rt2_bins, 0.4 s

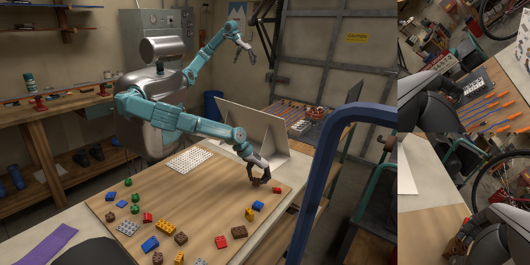R 643 -134 47, 0 0 -100, 98 22 0, 25, tips 15 27 124, 23 66 126, 6 67 125. L 347 478 407, 0 0 -100, -100 0 0, 96, tips 15 12 123, 21 -106 124, 4 -106 125. Base. Camera 795 -937 657, -42 79 -45, 88 48 1

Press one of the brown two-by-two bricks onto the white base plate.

0 101 124 142 130 128 179 228 128 128 128 128 128 128 128 128 128 128 128 128 128 128 128 0 128 128 128 128 128 128 128 128 128 128 128 128
